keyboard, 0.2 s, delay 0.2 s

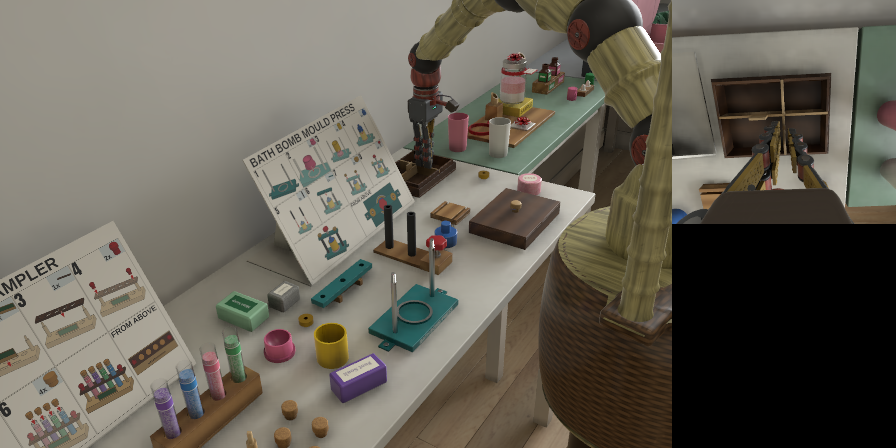R 185 765 1617, 0 100 0, 62 0 78, 12. Base. Camera 820, -4 51 86, 100 8 0

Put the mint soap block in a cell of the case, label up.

> a8 r22 s39 i4 j2 z40
